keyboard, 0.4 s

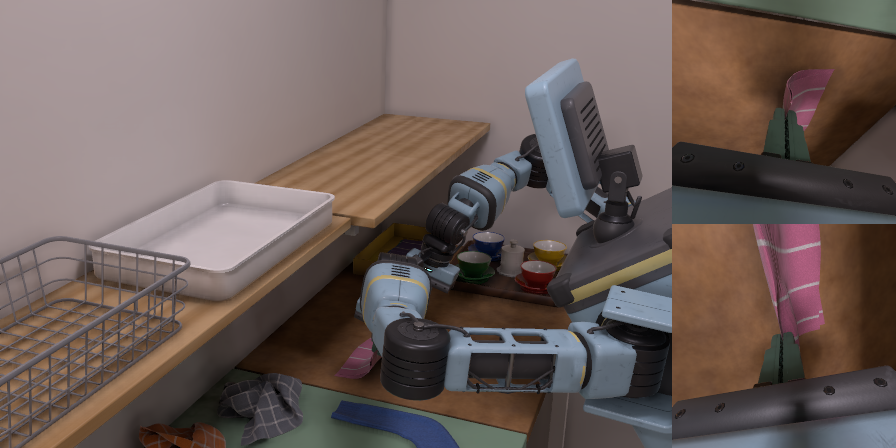R 176 774 1669, -28 96 6, -88 -28 39, 2. L 88 774 1492, -10 91 39, -86 -28 42, 2. Base. Camera 842, 0 33 94, 100 0 0

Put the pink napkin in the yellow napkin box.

R> a14 r28 w8 i6 j12 z2 L> a13 r28 w8 i9 j10
